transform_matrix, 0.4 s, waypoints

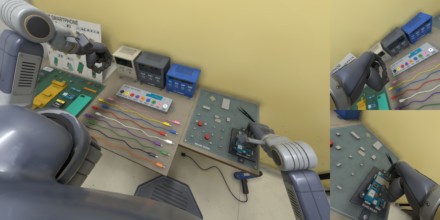R 432 -216 27, 8 -2 -100, 99 7 8, 15, tips 17 26 107, 17 68 108, 6 44 74, -10 40 65, -22 41 58. L 390 393 236, 0 0 -100, -100 0 0, 0, tips 17 -39 104, 20 -54 107, 7 -46 61, -10 -44 55, -22 -43 50. Base. Camera 98 28 566, 52 21 -83, 37 -93 0
right matrix: -0.066 0.995 0.081 0.432 0.998 0.067 -0.015 -0.216 -0.021 0.080 -0.997 0.027; gripper: 0.015; thumb: 0.017 0.026 0.107; index: 0.017 0.068 0.108; middle: 0.006 0.044 0.074; ring: -0.010 0.040 0.065; little: -0.022 0.041 0.058
left matrix: -0.004 -1.000 0.001 0.390 -1.000 0.004 0.000 0.393 0.000 -0.001 -1.000 0.236; gripper: 0.000; thumb: 0.017 -0.039 0.104; index: 0.020 -0.054 0.107; middle: 0.007 -0.046 0.061; ring: -0.010 -0.044 0.055; little: -0.022 -0.043 0.050
base: 0.000 0.000 0.000

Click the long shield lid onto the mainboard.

right matrix: -0.067 0.996 0.054 0.433 0.998 0.066 0.006 -0.215 0.002 0.054 -0.999 0.035; middle: 0.006 0.043 0.073; little: -0.021 0.040 0.059
left thumb: 0.021 -0.063 0.087; index: 0.024 -0.032 0.089; middle: 0.007 -0.044 0.065; ring: -0.010 -0.042 0.059; little: -0.021 -0.041 0.054
